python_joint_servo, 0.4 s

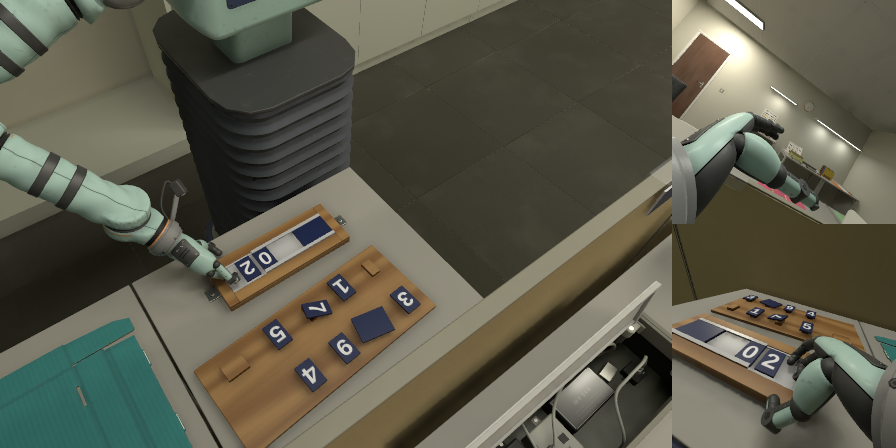R joints 7 78 -57 114 135 11 -37, 313 -280 21, -1 57 -82, 100 0 0, 31, tips 13 10 91, 13 69 92, 5 37 58. L joints -25 124 15 132 108 57 44, 464 228 490, 44 -90 3, -85 -42 -30, 81, tips 13 10 103, 18 -89 104, 3 -89 105. Torso joints 257. Base. Camera 824 -426 798, -48 37 -80, 60 80 0
right.servo_j([0.117, 1.363, -0.994, 1.985, 2.354, 0.192, -0.650])
right.gripper.move(0.031)
right.move_thumb(0.013, 0.010, 0.091)
right.move_index(0.013, 0.069, 0.092)
right.move_middle(0.005, 0.037, 0.058)
left.servo_j([-0.429, 2.159, 0.256, 2.302, 1.888, 0.995, 0.773])
left.gripper.move(0.081)
left.move_thumb(0.013, 0.010, 0.103)
left.move_index(0.018, -0.089, 0.104)
left.move_middle(0.003, -0.089, 0.105)
torso.move(0.257)
base.move(0.000, 0.000, 0.000)

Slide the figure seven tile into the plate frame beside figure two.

right.servo_j([0.211, 1.333, -1.118, 2.011, 2.379, 0.295, -0.723])
right.move_thumb(0.013, 0.009, 0.091)
right.move_index(0.012, 0.069, 0.092)
right.move_middle(0.005, 0.037, 0.062)
left.servo_j([-0.431, 2.161, 0.257, 2.301, 1.888, 0.996, 0.774])
